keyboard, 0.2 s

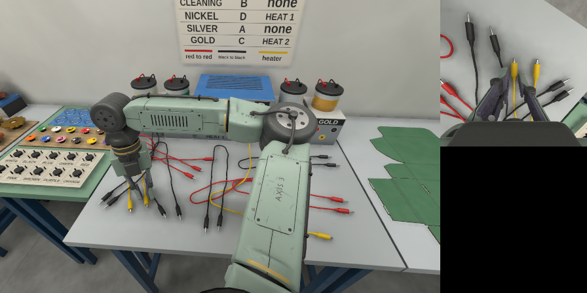R -214 478 345, 5 99 -12, -92 0 -39, 18. Base. Camera 1301, 0 66 75, 100 0 0

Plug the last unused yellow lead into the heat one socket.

> f2 s1
